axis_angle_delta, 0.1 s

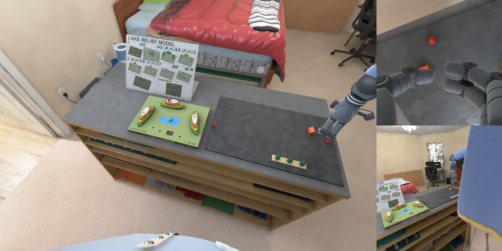R 718 -491 84, 0 1 -100, -88 47 0, 15, tips 0 -19 159, 15 18 160, -15 18 160. Base. Camera 131 6 719, 61 13 -78, 20 -98 -1

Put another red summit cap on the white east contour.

position: -0.5 -4.4 -1.8; rotation: -0.08 -0.01 1.00 5.5; gripper: 1.5; thumb: 0.0 0.0 -0.1; index: 0.0 0.0 0.0; middle: 0.0 0.0 0.0
base: 0.0 0.0 0.0
